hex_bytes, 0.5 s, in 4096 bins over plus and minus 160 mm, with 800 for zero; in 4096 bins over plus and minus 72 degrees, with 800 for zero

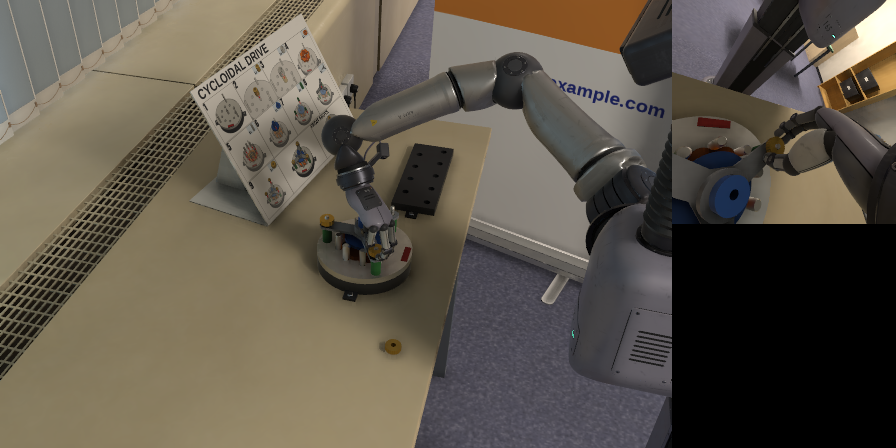R 68 809 981, -1 100 0, 52 0 -86, 24, tips 14 21 105, 20 58 105, 5 58 105, -8 36 47. Base. Camera 903, 0 61 79, 100 0 0

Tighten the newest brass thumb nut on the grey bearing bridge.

7F67FF8078027FC19391C7F97D58008058217FF80D8218008007DB856800800800
